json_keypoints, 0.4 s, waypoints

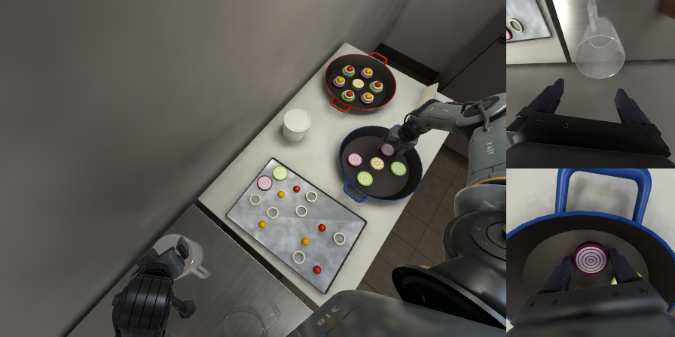R 229 -748 1021, 0 0 -100, -87 -49 0, 69. L 335 144 1291, 42 0 -91, 0 100 0, 94. Base. Head -35 69. Camera 206 -32 1893, 30 -21 -93, -57 -82 0
{"right": {"points": [229.5, -748.6, 1141.4, 267.9, -726.5, 1021.4, 190.6, -770.3, 1021.4]}, "left": {"points": [285.1, 144.2, 1400.2, 335.3, 201.2, 1291.2, 335.5, 87.2, 1291.2]}, "base": [0.0, 0.0, 0.000], "head": [-0.612, 1.196]}

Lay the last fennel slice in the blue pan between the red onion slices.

{"right": {"points": [247.2, -705.0, 1191.5, 286.3, -683.6, 1071.6, 208.6, -726.6, 1071.4]}, "left": {"points": [284.6, 144.1, 1400.3, 334.8, 201.1, 1291.3, 334.9, 87.1, 1291.3]}, "base": [-0.1, -0.1, 0.001], "head": [-0.610, 1.196]}
